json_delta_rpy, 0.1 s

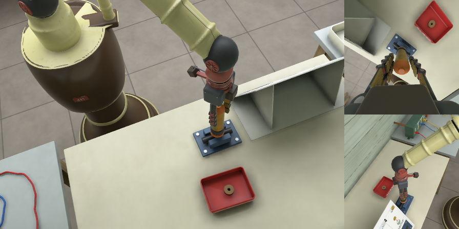R 491 505 181, 0 0 -100, 76 -65 0, 48. Camera 932 381 995, -50 -2 -87, 16 98 -11

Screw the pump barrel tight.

{"arm": {"rotation": {"roll": 0.0, "pitch": 0.0, "yaw": 11.8}}}
